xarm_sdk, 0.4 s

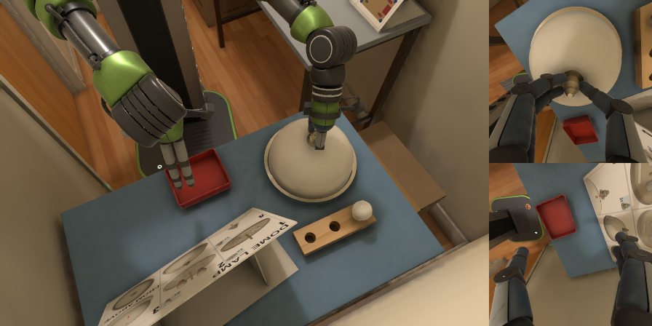R 562 80 271, 0 0 -100, 100 0 0, 126, tips 0 -75 146, 12 74 147, -12 74 147. L 522 392 148, -7 2 -100, 96 -26 -7, 19, tips 0 21 145, 12 -14 145, -12 -17 146. Base. Camera 933 168 868, -46 5 -89, 20 98 -5
right.set_servo_cartesian([561.5, 79.7, 271.4, -179.9, 0.1, 90.0])
right.set_gripper_position(850)
right.move_thumb(0.0, -74.9, 145.6)
right.move_index(11.5, 73.6, 146.7)
right.move_middle(-11.5, 73.6, 146.7)
left.set_servo_cartesian([521.5, 392.3, 147.9, -175.7, 0.0, 75.0])
left.set_gripper_position(125)
left.move_thumb(0.0, 20.6, 145.1)
left.move_index(11.5, -13.6, 144.6)
left.move_middle(-11.5, -16.5, 145.9)
base.move(0.0, 0.0, 0.0)

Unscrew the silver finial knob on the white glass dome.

left.set_servo_cartesian([521.3, 389.9, 148.6, -175.9, 0.0, 14.7])
left.set_gripper_position(230)
left.move_thumb(0.0, 26.9, 144.2)
left.move_index(11.5, -23.4, 145.6)
left.move_middle(-11.5, -24.5, 145.9)
base.move(0.2, 0.1, 0.0)
